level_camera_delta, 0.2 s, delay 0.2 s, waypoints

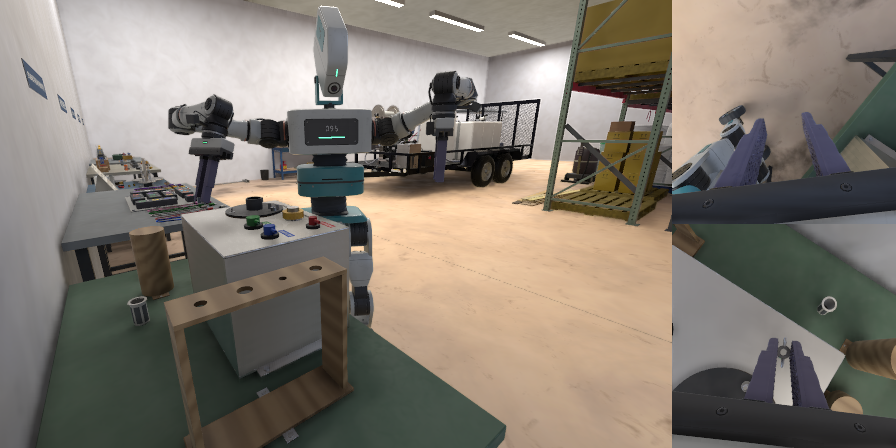R -378 170 859, -18 93 -32, -87 0 49, 16. L 308 133 941, 0 100 0, -22 0 -98, 47. Base. Camera 522, 0 28 96, 100 2 0

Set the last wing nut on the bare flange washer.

R564508526499490500484 L499500500500500500500 B500500500
